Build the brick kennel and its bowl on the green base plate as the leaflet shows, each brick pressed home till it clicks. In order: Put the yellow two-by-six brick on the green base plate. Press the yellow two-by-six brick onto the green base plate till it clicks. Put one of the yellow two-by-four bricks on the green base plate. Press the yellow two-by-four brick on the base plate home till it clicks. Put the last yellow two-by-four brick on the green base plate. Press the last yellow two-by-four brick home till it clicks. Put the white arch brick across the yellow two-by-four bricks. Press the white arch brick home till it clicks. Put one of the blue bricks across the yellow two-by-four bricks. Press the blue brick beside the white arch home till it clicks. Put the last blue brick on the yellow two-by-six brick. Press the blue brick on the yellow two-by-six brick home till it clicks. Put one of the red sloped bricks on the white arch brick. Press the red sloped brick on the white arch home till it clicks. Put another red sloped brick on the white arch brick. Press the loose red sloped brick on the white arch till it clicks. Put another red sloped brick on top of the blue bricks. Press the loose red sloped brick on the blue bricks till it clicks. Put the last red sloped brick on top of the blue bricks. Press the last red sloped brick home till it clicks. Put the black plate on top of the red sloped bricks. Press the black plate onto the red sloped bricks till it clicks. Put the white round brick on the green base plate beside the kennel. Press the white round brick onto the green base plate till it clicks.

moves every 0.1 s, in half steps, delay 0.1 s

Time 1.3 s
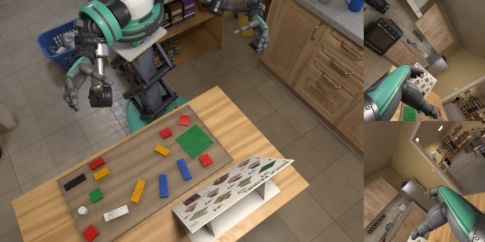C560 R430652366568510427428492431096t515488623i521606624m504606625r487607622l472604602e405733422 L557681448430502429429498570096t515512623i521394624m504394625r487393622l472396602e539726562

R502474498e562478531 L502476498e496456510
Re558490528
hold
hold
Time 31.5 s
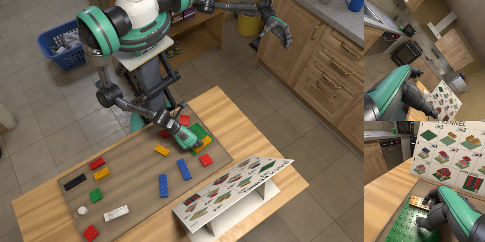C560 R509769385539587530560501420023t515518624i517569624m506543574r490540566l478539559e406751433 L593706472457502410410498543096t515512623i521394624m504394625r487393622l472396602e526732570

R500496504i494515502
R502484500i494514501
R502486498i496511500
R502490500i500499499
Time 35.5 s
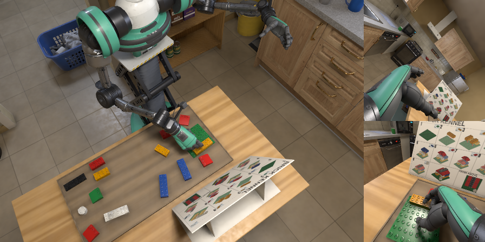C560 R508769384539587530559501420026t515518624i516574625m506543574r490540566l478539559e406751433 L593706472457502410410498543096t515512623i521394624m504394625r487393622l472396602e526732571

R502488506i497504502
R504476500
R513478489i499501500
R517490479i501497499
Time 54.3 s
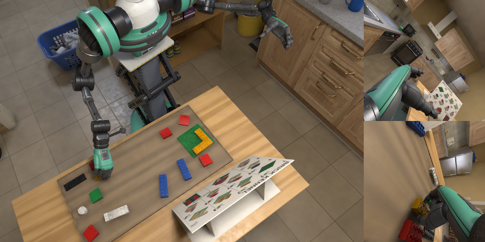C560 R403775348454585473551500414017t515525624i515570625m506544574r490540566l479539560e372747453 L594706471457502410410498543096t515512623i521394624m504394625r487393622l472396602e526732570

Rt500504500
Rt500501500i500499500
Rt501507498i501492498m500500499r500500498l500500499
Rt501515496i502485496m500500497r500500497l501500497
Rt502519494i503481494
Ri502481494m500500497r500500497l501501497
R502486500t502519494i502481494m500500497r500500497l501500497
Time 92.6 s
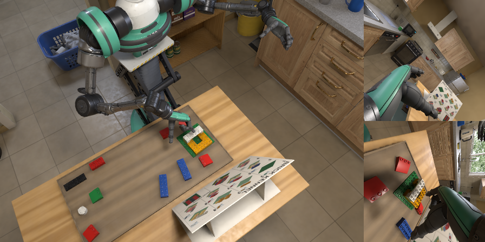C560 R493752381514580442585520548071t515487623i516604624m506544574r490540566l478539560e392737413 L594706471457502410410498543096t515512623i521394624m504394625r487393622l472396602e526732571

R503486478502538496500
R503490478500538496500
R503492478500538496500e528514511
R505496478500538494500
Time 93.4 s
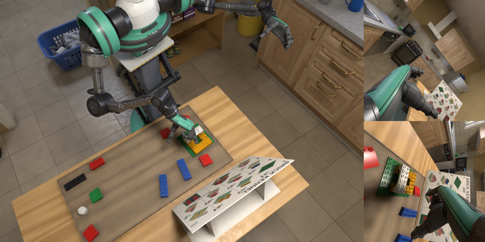C560 R493750372486582444599514496071t515487623i516604624m506544574r490540566l478539560e403742416 L594706471457502410410498543096t515512623i521394624m504394625r487393622l472396602e526732571

R503500476498538496500
R503502478498538496500
R503504478498538496500
R503504476496538496500
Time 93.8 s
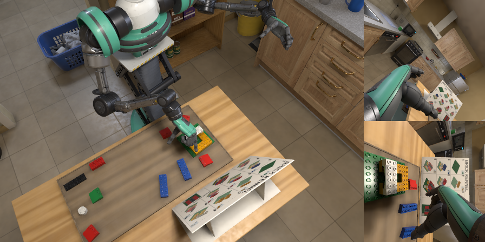C560 R493750367474582449594510469071t515487623i516604624m506544574r490540566l478539560e410742417 L594706471457502410410498543096t515512623i521394624m504394625r487393622l472396602e526732571

R503506476496538496500
R503508476496538496500
R503508476498538496500
R503510476496538496500
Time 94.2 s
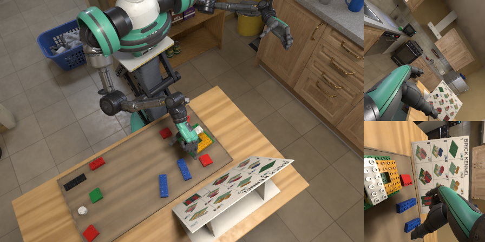C560 R494752362463582456582507444071t515487623i516604624m506544574r490540566l478539560e417742418 L594706471457502410410498543096t515512623i521394624m504394625r487393622l472396602e526732571

R503512476496538496500
R503514476496538498500
R503514474496538498500
R503520476496538498500e532484493
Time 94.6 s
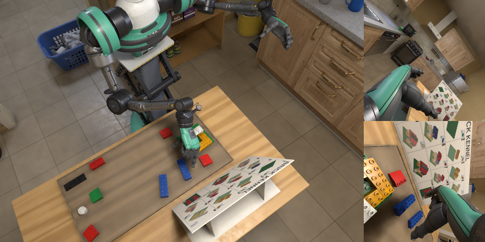C560 R494755357454582466564504423071t515487623i516604624m506544574r490540566l478539560e425741419 L594706471457502410410498543096t515512623i521394624m504394625r487393622l472396602e526732571

R503524476496538496500e527480485
R501534476496536498500e527482489
R501542478496532498500
R501544486496520498500
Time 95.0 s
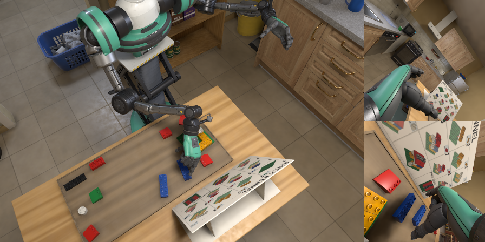C560 R494762353448582477542501409071t515487623i516604624m506544574r490540566l478539560e431737417 L594706471457502410410498543096t515512623i521394624m504394625r487393622l472396602e526732571

R500538492498510500500
R500526498
hold
hold
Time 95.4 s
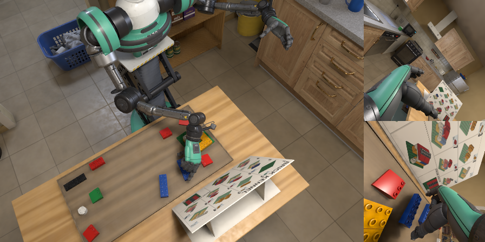C560 R494767352447582479538501407071t515487623i516604624m506544574r490540566l478539560e433737418 L594706471457502410410498543096t515512623i521394624m504394625r487393622l472396602e526732571

hold
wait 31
R498506500500500498500
R498512500500498496500
R500518500
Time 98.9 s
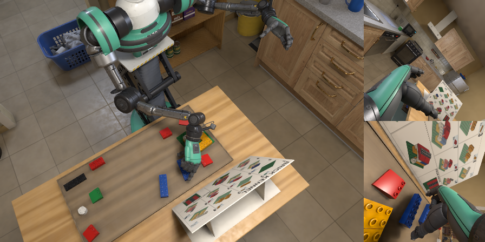C560 R494768352447582478538500408071t515487623i516604624m506544574r490540566l478539560e432738418 L594706471457502410410498543096t515512623i521394624m504394625r487393622l472396602e526732571

R500522500
R500526502
R500524500
R500516500
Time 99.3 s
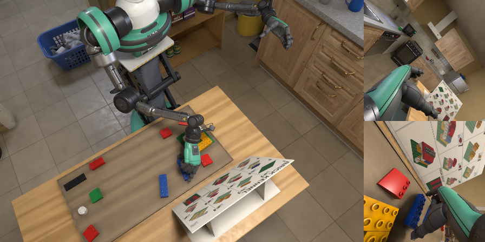C560 R494773352448583478539500408071t515487623i516604624m506544574r490540566l478539560e431739419 L594706471457502410410498543096t515512623i521394624m504394625r487393622l472396602e526732571

R500510500
hold
hold
hold
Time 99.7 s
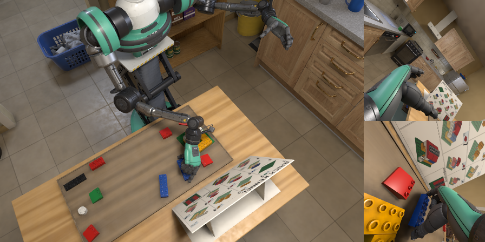C560 R494775352448583478539500408071t515487623i516604624m506544574r490540566l478539560e431739419 L594706471457502410410498543096t515512623i521394624m504394625r487393622l472396602e526732571

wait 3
Rt500505501i500499500
Rt500510501i499495501
Rt500510501i499495501
Rt500509502i500496501r500500499
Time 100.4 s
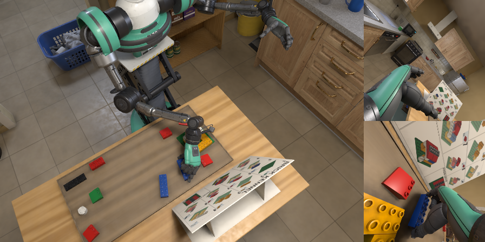C560 R494775352448583478539500408066t515492623i515601625m506544574r490540566l478539560e431739419 L594706471457502410410498543096t515512623i521394624m504394625r487393622l472396602e526732571

Rt500515503i501488503m500500497r500500497l501501498
Rt500524504i501480504
Rt500525503i501480503m500500497r500500497l501500497
R500484500m500500497r500500497l501500498e495492488
R500460502500496500500m500500497r500500497l500500498e487486475
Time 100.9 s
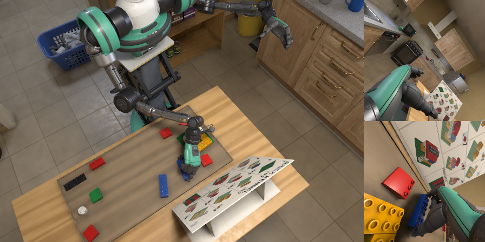C560 R494774352448583478539500408064t515493624i515600626m506544570r490540563l479539557e431738419 L594706471457502410410498543096t515512623i521394624m504394625r487393622l472396602e526732571

R504442510500484500500m500500497r500500497l500500498
R507442520500472500500
R509452528500464502500t500521502m500500497r500500497l500501498e470514503
R509464528500460502500
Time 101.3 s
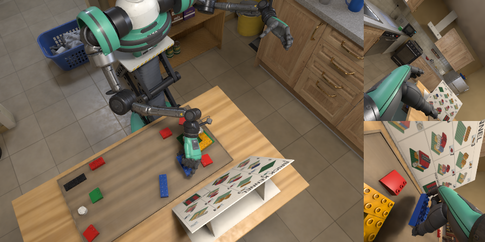C560 R496762356453583469554500416063t515494624i515601625m506544567r490540560l479540554e426738416 L594706471457502410410498543096t515512623i521394624m504394625r487393622l472396602e526732570

R509474526500460500500m500500497r500501497l500501498
R509480526500460500500
R509484526500460500500t501522502i500479503m500501498l500501498
R509486526502462500500
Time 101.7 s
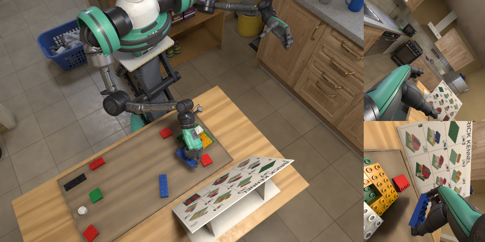C560 R498758361464582456576499435063t514494624i515600625m506544564r490541557l478541552e418741416 L594706471457502410410498543096t515512623i521394624m504394625r487393622l472396602e526732570

R509488528502462500500m500501499r499502499
R509488526500460500500
R507492526500460500500
R507492524500460500500
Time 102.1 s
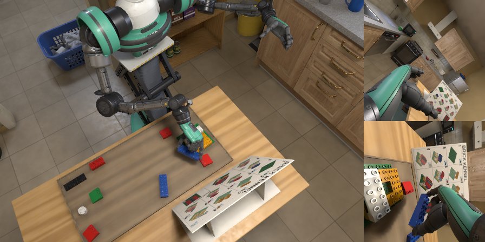C560 R500756366477582448591500459064t515494624i515600625m506545563r490542556l478542551e410741415 L594706471457502410410498543096t515512623i521394624m504394625r487393622l472396602e526732570

R507494526500460500500
R507496524500462500500
R509498524502462500500
R509498524502460500500
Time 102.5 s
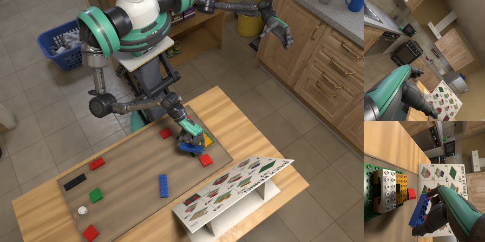C560 R503755371492582444599500486064t515494624i515600625m506545563r490542556l478542551e403740413 L594706471457502410410498543096t515512623i521394624m504394625r487393622l472396602e526732570

R507498524500460500500
R507500524500460500500
R507502524500460500500
R509504524500460500500
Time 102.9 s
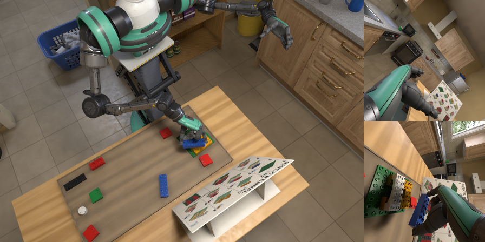C560 R505755376509582443599500515064t515494624i515600625m506545563r490542556l478542551e397737410 L594706471457502410410498543096t515512623i521394624m504394625r487393622l472396602e526732571

R509506522500462500500
R509508522502462500500
R507510522502460500500
R507514522500460500500
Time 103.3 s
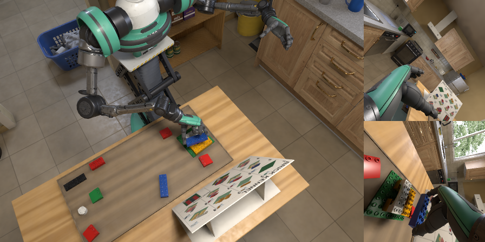C560 R507756382524582448591500542064t515494624i515600625m506545563r490542556l478542551e394733407 L594706471457502410410498543096t515512623i521394624m504394625r487393622l472396602e526732571

R507520520500464500500
R507530518502470500500
R503536512502480500500
R502536504500490500500
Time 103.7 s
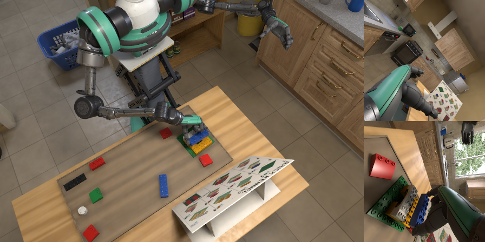C560 R509762385535582455580500560064t515494624i515600625m506545563r490542556l478542551e393732406 L594706471457502410410498543096t515512623i521394624m504394625r487393622l472396602e526732571

R500526502
hold
hold
hold
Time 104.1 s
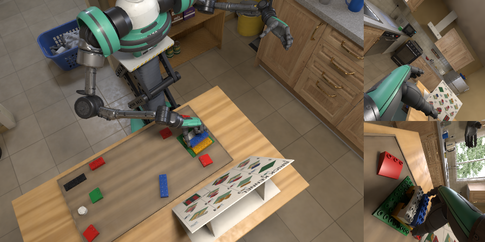C560 R509765386535582455579500562064t515494624i515600625m506545563r490542556l478542551e393733407 L594706471457502410410498543096t515512623i521394624m504394625r487393622l472396602e526732571

hold
R498502504502500500500
R496506506504502502500
R496506504
R498506502502500500500
R500506500
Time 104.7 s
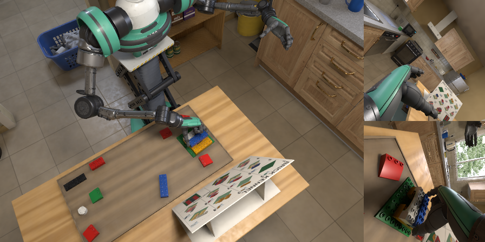C560 R508766386534583456579499561064t515494624i515600625m506545563r490542556l478542551e393733407 L594706471457502410410498543096t515512623i521394624m504394625r487393622l472396602e526732571

R500506500
hold
hold
hold
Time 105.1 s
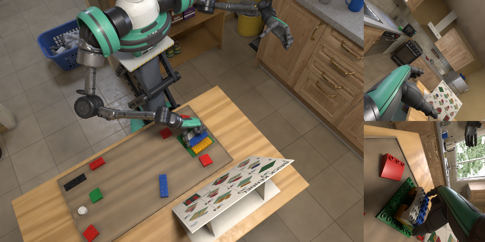C560 R508767387535583457579499561064t514493624i514601625m506545563r490542556l478542551e393733408 L594706471457502410410498543096t515512623i521394624m504394625r487393622l472396602e526732571

R500502500
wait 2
Rt501511502i500490502
R500500500t501500500i500499500
R500498500t500499500i500501500
Rt500499500i500501500
Rt500499500i500501500
R500496500t500498500i500501500
R500480500t501496499i501503499m500499504r500500503l500499501
R496464496498500502500m500498507r500499504l501498505
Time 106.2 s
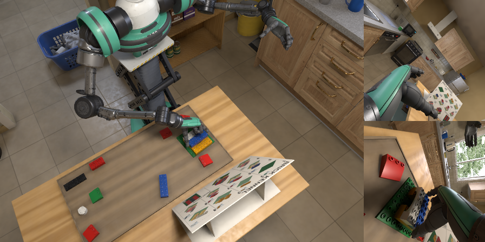C560 R508766387535583457579499561070t514489623i515603624m506545564r490542557l478541551e393733407 L594706471457502410410498543096t515512623i521394624m504394625r487393622l472396602e526732571

R481464483492500510500t501499500m500498508r501497504l500499504
R461476470485500519500i500502499m500500506r500499505l500499503
R450484462483500525500m500501504l500500502
R450488462483500525500r500500504
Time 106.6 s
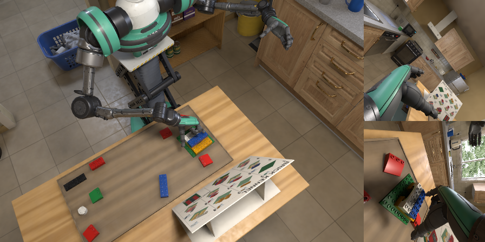C560 R501760381525582449578513561070t515488623i515603625m506543572r490541563l478540556e391728403 L594706471457502410410498543096t515512623i521394624m504394625r487393622l472396602e526732570

R469498477489500516500i500503499m500500502r500500502l501500502
R488508491r500500502
R498522500r500500502l500500502
R500530502l500500502
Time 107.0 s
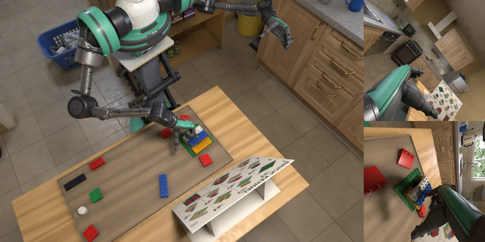C560 R497761378520581445577521560071t515488623i515604624m506543574r490540565l478540558e389726402 L594706471457502410410498543096t515512623i521394624m504394625r487393622l472396602e526732571

R498536504
R496542502
R498540500i505503500
R498538500i506503500l501499500
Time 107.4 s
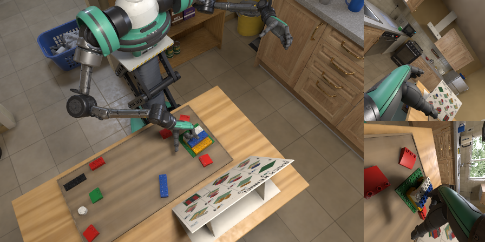C560 R497764378524581446578517560071t515488623i510604624m506543574r490540566l478540559e388727404 L593706472457502410410498543096t515512623i521394624m504394625r487393622l472396602e526732570

R500536498i507503500
R502532498i508503500
R502516498i509503500
R504498498i510503500
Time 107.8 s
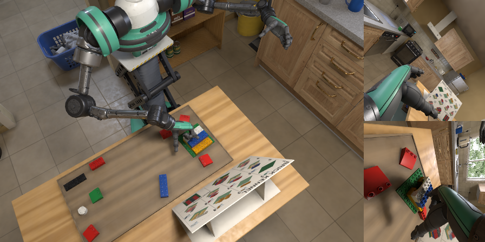C560 R497764378524581447578517560071t515488623i510605623m506543574r490540566l479539559e387727404 L593706472457502410410498543096t515512623i521394624m504394625r487393622l472396602e526732570

R504480498
R502468498496500510500i510503500
R500472500
R500484502i498501499
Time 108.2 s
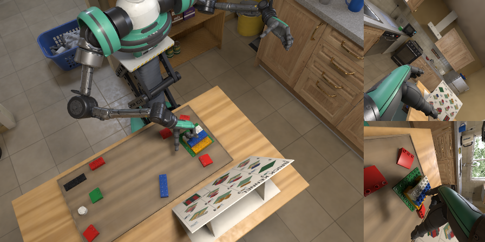C560 R497759378520581445577521560072t515488623i522607624m506543574r490540566l479539559e390726402 L594707471457502410410498543096t515512623i521394624m504394625r487393622l472396602e526732571

Ri494499500
hold
hold
hold
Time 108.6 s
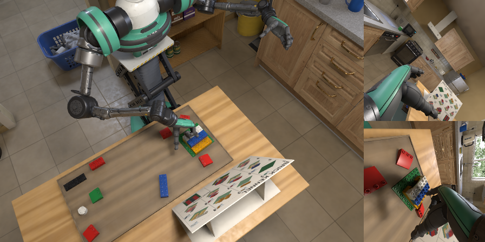C560 R497759378519581445577522560072t515488623i516606624m506543574r490540566l479539559e390725402 L594706471457502410410498543096t515512623i521394624m504394625r487393622l472396602e526732571

R498480496500506498500
R494464492500512498500
R491462484500522498500
R489472479502530498500
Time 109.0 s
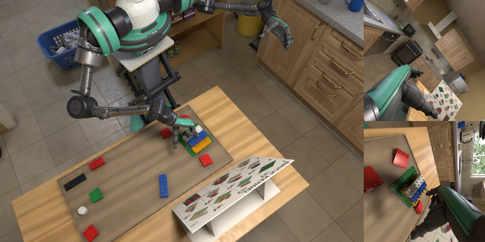C560 R496753376516581444582521553072t515488623i516606624m506543574r490540566l479539559e390724401 L594706471457502410410498543096t515512623i521394624m504394625r487393622l472396602e526732571

R489482475502536496500
R487486473502538496500
R487490473500538496500
R487492473500538496500
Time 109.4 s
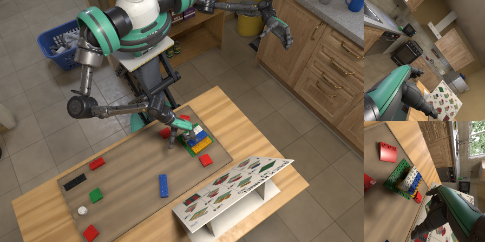C560 R493750370503582443594518530072t515488623i516606624m506543574r490540566l479539559e390725401 L594706471457502410410498543096t515512623i521394624m504394625r487393622l472396602e526732571

R487496473500538496500
R485496471500538496500
R487496471498538496500
R487498473498538496500
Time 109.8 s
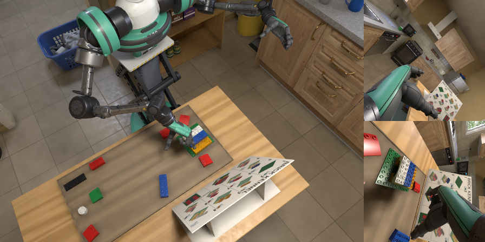C560 R490750365489582444599515504072t515488623i516606624m506543574r490540566l479539559e392726402 L594706471457502410410498543096t515512623i521394624m504394625r487393622l472396602e526732571

R487500473498538496500
R487500471498538496500
R487500471498538496500
R487502471498538496500
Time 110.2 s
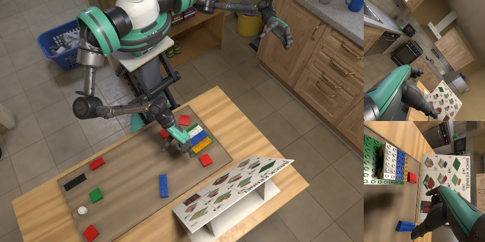C560 R487750359477582448596512476072t515488623i516606624m506543574r490540566l479539559e395728403 L594706471457502410410498543096t515512623i521394624m504394625r487393622l472396602e526732571

R487502471498538498500
R485504471498538498500
R487504473496538498500
R487504471496538496500
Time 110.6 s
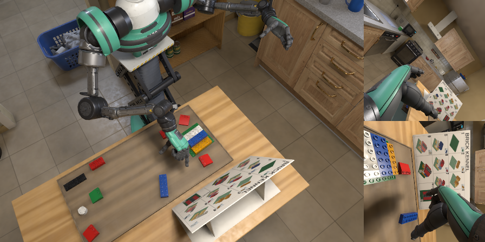C560 R483751353465582455586510451072t515488623i516606624m506543574r490540566l479539559e400730403 L594706471457502410410498543096t515512623i521394624m504394625r487393622l472396602e526732571

R487506471496538496500
R485508469496538498500
R485508471496538498500
R485508471496538498500
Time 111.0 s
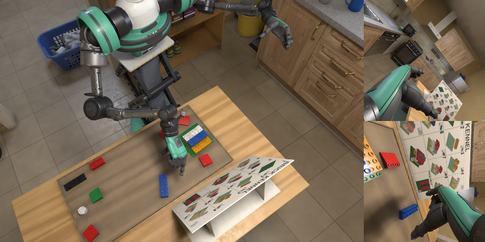C560 R480752347456582464570507429072t515488623i516606624m506543574r490540566l479539559e406731404 L594706471457502410410498543096t515512623i521394624m504394625r487393622l472396602e526732571

R485510471496538498500
R487512471496538498500
R485514469496538498500
R485516469496538500500
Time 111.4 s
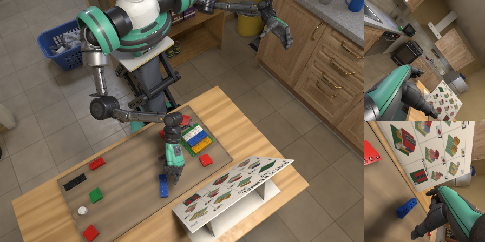C560 R477755342449582476548504412072t515488623i516606624m506543574r490540566l479539559e412731404 L594706471457502410410498543096t515512623i521394624m504394625r487393622l472396602e526732571

R485518469496536500500
R485522471496536500500
R485532471496536500500
R487540475496532500500
